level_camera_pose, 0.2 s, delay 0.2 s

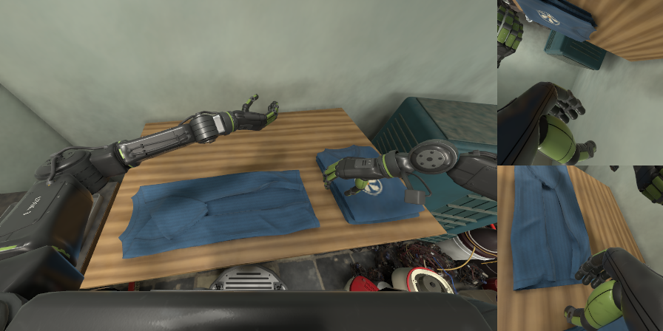R 279 451 263, 0 100 1, -88 0 47, 42, tips 15 18 124, 21 75 126, 4 75 125, -12 76 121, -28 77 109. L 47 301 497, 43 -26 87, -84 -47 27, 42, tips 15 -18 124, 21 -75 126, 4 -76 125, -13 -75 121, -28 -77 109. Base. Head 0 52. Camera 596, 0 79 62, 100 0 0
R570613316500600501412500547042t500500500i500500500m500500500r500500500l500500500 L512575374543474587416453527042t500500500i500500500m500500500r500500500l500500500 B500500500 E500500

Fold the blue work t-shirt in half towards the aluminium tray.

L526585366538534586410491543043m500500499
